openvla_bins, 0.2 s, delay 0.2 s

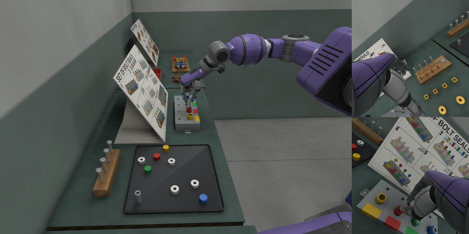R 55 -76 900, -3 83 56, -100 -1 -4, 4, tips 15 33 124, 16 58 125, 7 45 63, -11 43 56. L 102 190 227, 1 84 54, 100 -1 0, 96, tips 15 12 123, 21 -106 124, 4 -106 125, -13 -107 122. Base. Camera 516, -1 -84 -54

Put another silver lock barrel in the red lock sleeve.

128 136 133 128 128 128 0 128 128 128 128 128 128 128 128 128 128 128 128 128 128 128 128 128 128 255 128 128 128 128 128 128 128 128 128 128 128 128 128 128 128
